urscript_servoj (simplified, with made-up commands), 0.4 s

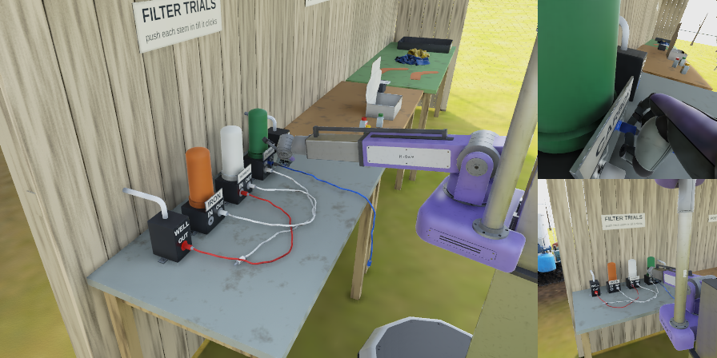R joints -7 80 182 -42 -58 111, 823 -5 30, 46 10 -88, 20 -98 0, 0, tips 14 38 102, 19 61 103, 7 32 70, -8 29 63, -17 31 56. Torso joints 674. Base. Camera -135 1237 837, 55 -68 -48, -78 -62 -1
servoj([-0.1265, 1.3987, 0.182, -0.7367, -1.0127, 1.9435])
rq_move(255)
set_thumb([0.014, 0.038, 0.102])
set_index([0.019, 0.061, 0.103])
set_middle([0.007, 0.032, 0.070])
set_ring([-0.008, 0.029, 0.063])
set_little([-0.017, 0.031, 0.056])
set_torso([0.674])
set_base([0.000, 0.000, 0.0000])

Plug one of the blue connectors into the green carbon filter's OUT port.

servoj([-0.1107, 1.4005, 0.171, -0.7097, -0.9703, 1.8671])
rq_move(254)
set_thumb([0.023, 0.064, 0.081])
set_index([0.026, 0.032, 0.078])
set_ring([-0.008, 0.029, 0.062])
set_little([-0.016, 0.031, 0.056])
set_base([0.000, 0.000, 0.0006])
